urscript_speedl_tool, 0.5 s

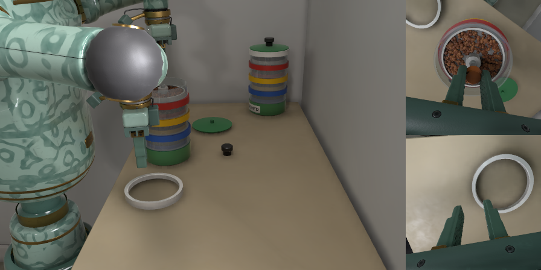R -145 373 743, 1 100 -1, -12 1 99, 30. L -119 248 1009, 0 100 0, -26 0 97, 21. Base. Camera 1324, -1 40 92, 100 4 0

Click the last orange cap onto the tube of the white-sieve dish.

speedl(in_tool([0.002, -0.002, 0.102, 0.00, 0.00, -0.02]), a=5) # right
rq_move(185) # right
speedl(in_tool([-0.001, 0.000, 0.001, 0.00, 0.00, 0.00]), a=5) # left
rq_move(255) # left
set_base([0.000, 0.000, 0.000])
